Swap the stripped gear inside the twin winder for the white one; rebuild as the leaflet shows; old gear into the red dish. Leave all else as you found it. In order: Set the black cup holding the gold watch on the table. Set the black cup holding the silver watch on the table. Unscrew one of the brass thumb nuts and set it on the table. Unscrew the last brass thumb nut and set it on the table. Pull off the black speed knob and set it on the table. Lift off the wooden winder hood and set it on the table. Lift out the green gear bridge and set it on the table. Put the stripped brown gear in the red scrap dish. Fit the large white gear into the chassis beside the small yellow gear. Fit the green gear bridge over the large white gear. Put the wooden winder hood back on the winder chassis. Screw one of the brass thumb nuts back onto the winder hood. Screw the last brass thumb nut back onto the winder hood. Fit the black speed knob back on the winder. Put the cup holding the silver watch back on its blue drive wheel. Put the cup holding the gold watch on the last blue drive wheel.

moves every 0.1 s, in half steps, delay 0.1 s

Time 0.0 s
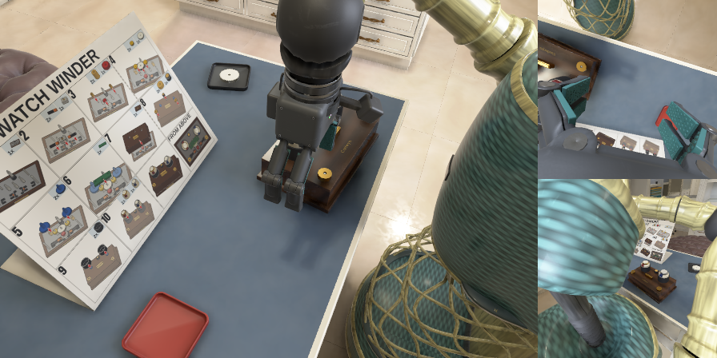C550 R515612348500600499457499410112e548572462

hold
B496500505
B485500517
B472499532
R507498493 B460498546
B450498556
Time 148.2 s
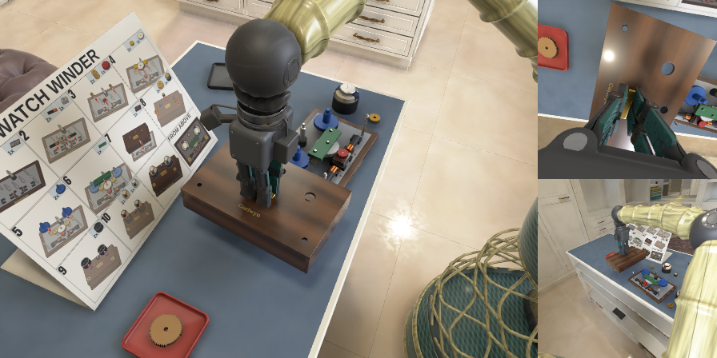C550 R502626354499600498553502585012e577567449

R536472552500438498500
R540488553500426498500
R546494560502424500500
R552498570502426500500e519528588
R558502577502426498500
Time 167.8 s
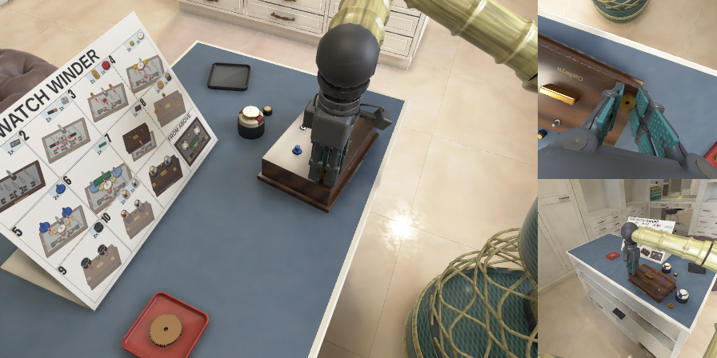C550 R530642376500600499450499413022e574602487

R500502500500600500500
R500502500500600500500
R500502500500602500500
R500502500500602500500e512474499
R500502500500600500500
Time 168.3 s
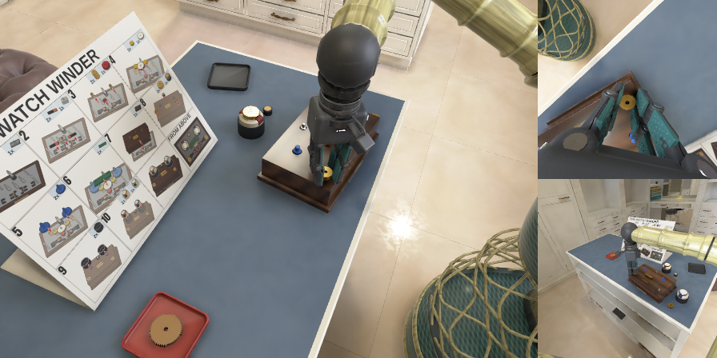C550 R530642376499600499400499493022e578593487

R500502500500600500500
R500502500500602500500
R500502500500602500500e514470497
R500502500498604500500
R500502500498606498500
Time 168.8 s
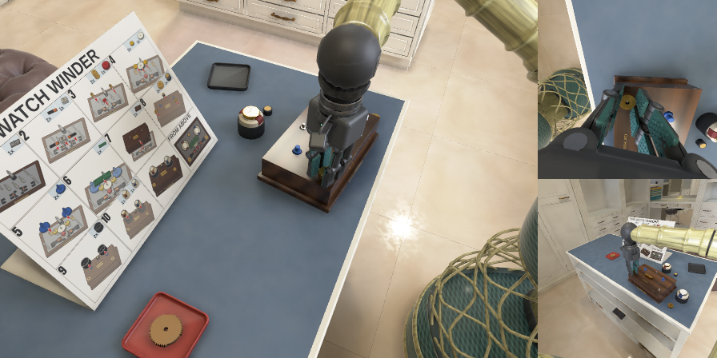C550 R530642376499600499438500579022e581584485

R500502500500606498500
R500502500500604500500
R500502500500604500500e518462488
R500502500500606500500
R500502500500606500500
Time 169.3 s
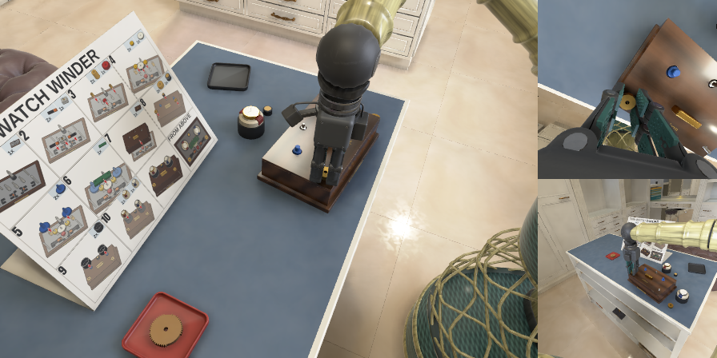C550 R530642376500600498535502594022e586573483

R500502500500606500500
R500502500500608500500e522458477
R500502500500610498500
R500502500500610498500
R500502500502610500500
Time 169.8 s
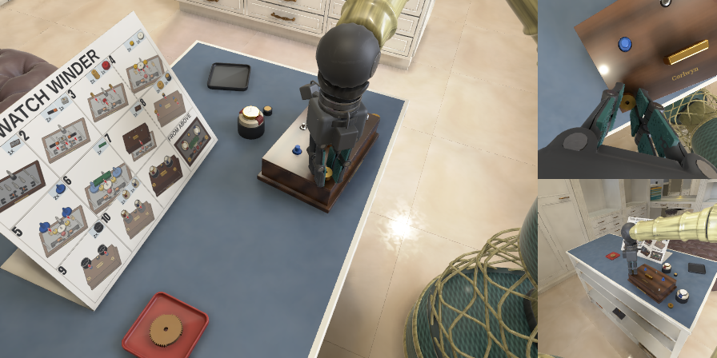C550 R530642376500600498599501517022e593561477

R500502500502580500500
R500502500502534500500
R500502500500508500500
hold
R500502500500498500511
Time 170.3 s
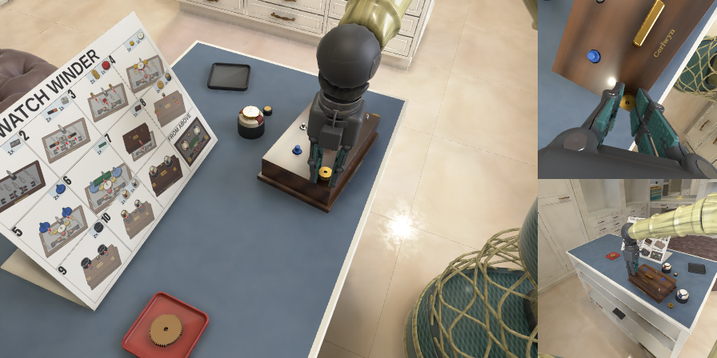C550 R530642376499600498595500470022e598553471

hold
hold
hold
hold
R502498498500470500500
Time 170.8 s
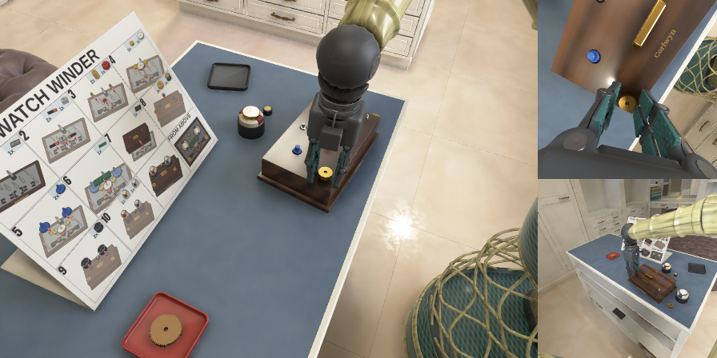C550 R530643376499600498596500470033e598553471

R502498500502424500500e477538526
R500500502502398500500
R498502500500392500500
R500500498500390500500
R500500500500392500500e473552526
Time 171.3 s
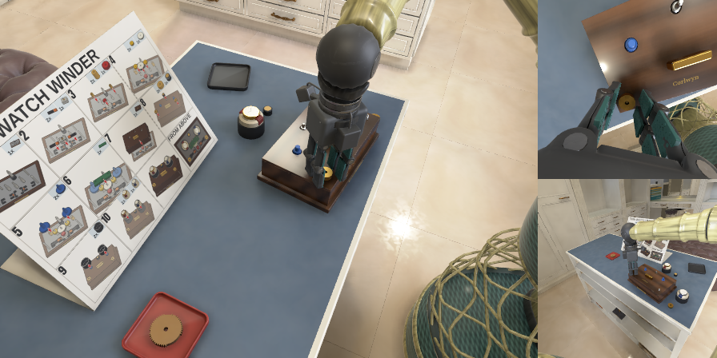C550 R530642376500600499588501548033e592562477

R500502500500394500500
R500502500500394500500
R502500498500394500500
R500500498500394502500
R500500500500394502500e479544515
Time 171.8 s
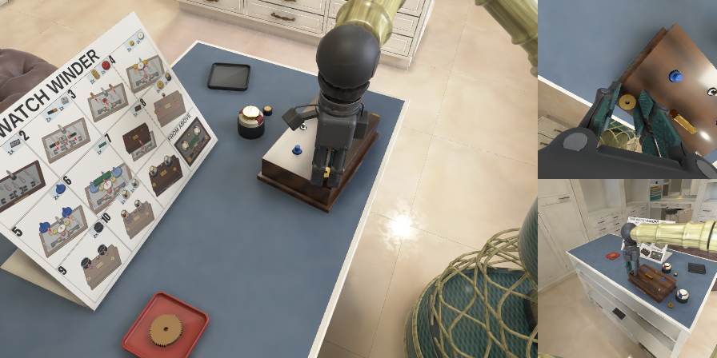C550 R530642376500600499505501600033e586575483

R500500500500394500500
R500502500500396500500
R500500498500396500500
R500500500502394500500e483540506
R500500500502394500500
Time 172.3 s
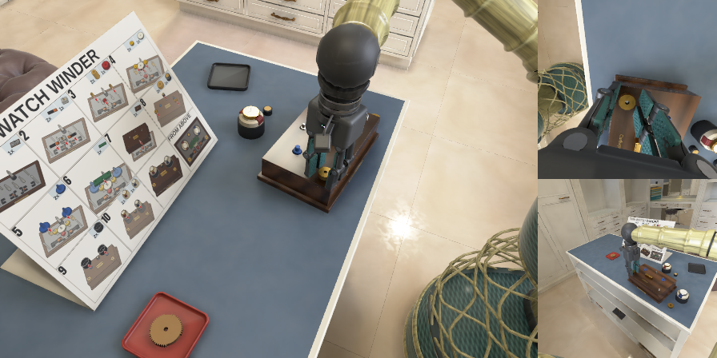C550 R530642376499600498418501557033e581585486

R500500500500398500500
R502500498500400500500
R502500498500398502500e486534503
R500500500500398502500
R500500500500398500500
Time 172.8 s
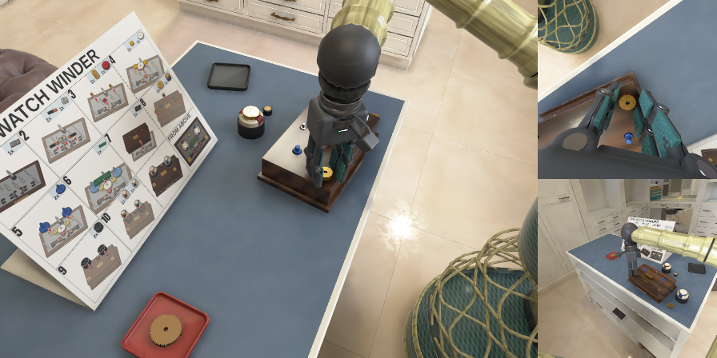C550 R530642376499600498407499462033e577595487

R500500498502400500500
R500502498502400500500e485534497
R500500500500400500500
R500500500500400500500
R502498498500398502500
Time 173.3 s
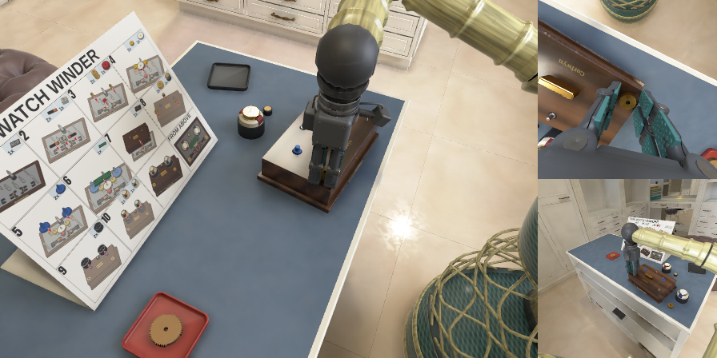C550 R530642377500600498479498402033e574604488

R502500498500400502500e489530496
R500500500502400500500
R500502500502400500476
R502500498500426500500
R502500500500466500500
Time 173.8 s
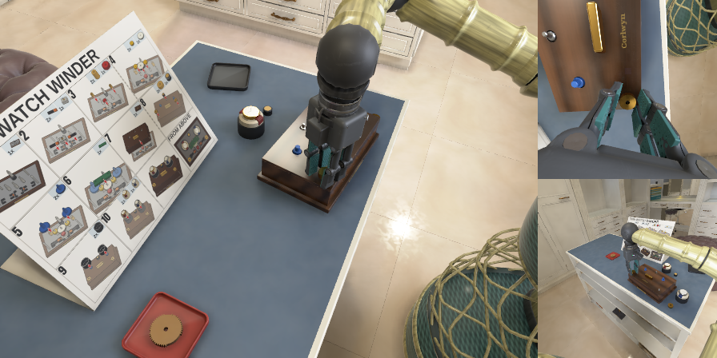C550 R530642376500600499567499426023e571610487

hold
hold
R500500500500528500500
R500500500500570500500e504486501
R500500500500594500500
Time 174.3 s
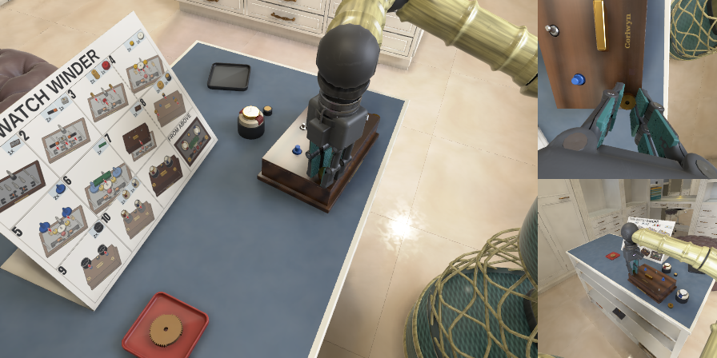C550 R530642376500600499561499421022e571610487

R500500500500602500500
R500500500500602500500e509476502
R500500500500600500500
R500500500500600500500
R500500500500602500500
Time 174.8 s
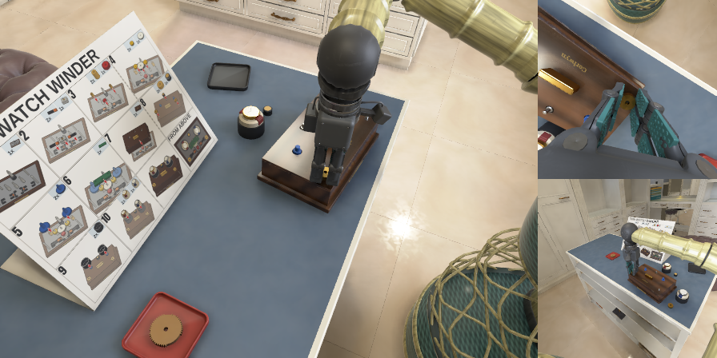C550 R530642376499600499469499405022e573604487

R500500500500602500500e511476502
R500500500498602500500
R500500500498602500500
R500500500500600500500
R500500500500600500500e510474500
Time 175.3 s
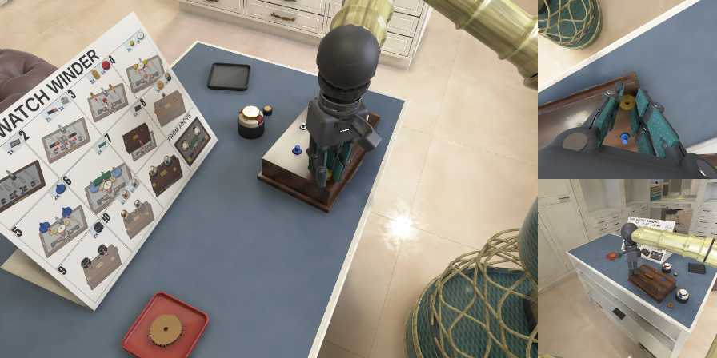C550 R530642376499600499404499472022e576596487

R500500500500602500500
R500500500500602498500
R500502500500602500500
R500502500500602500500
R500502500500604500500e516470497
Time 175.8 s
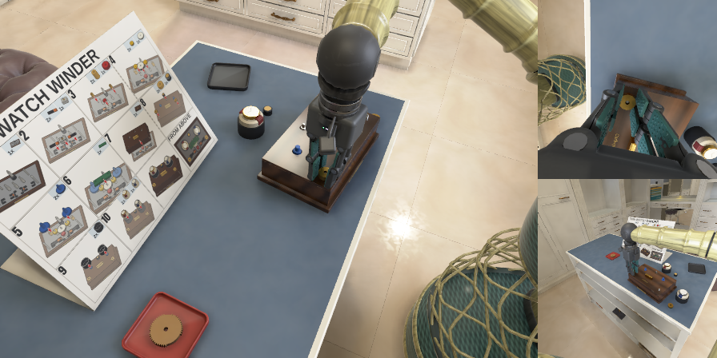C550 R530642376499600499423500564022e580587486

R500502500500606500500
R500502500498606500500
R500502500498606500500
R500502500500604500500
R500502500500606498500e518462488
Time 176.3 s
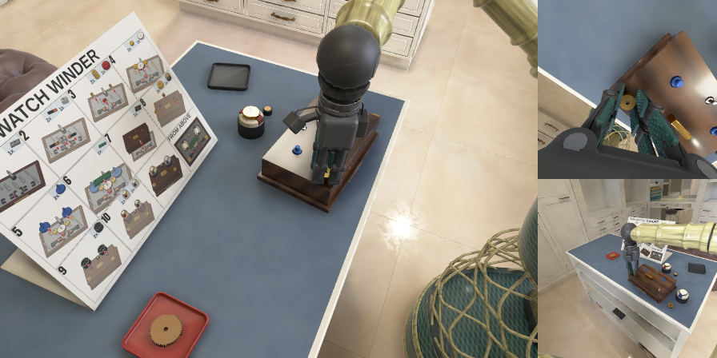C550 R530642376499600499514501599022e585576483

R500502500500606500500
R500502500500604500500
R502502500500606500500
R502502500500606500500e524458476
R502502500500608500500
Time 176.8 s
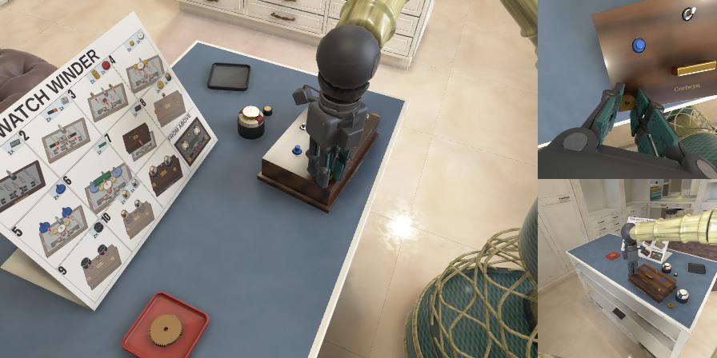C550 R530642376499600498592501540022e591564479

R502502500500610498500
R500502500500590498500
R500500500502546500500
hold
R500500500500500500500
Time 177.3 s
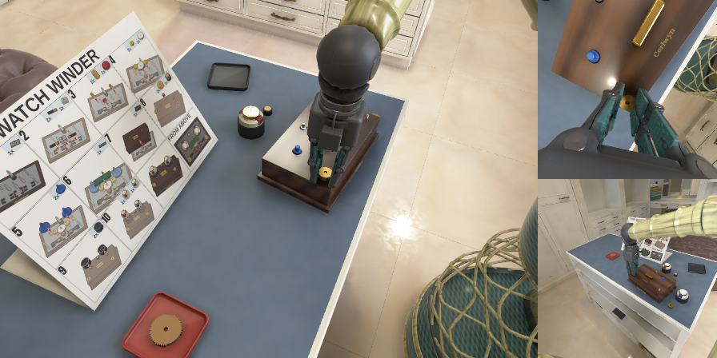C550 R530643376499600499595500469022e597554472

hold
hold
R500500500500500500511
hold
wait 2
R502500500500478500500
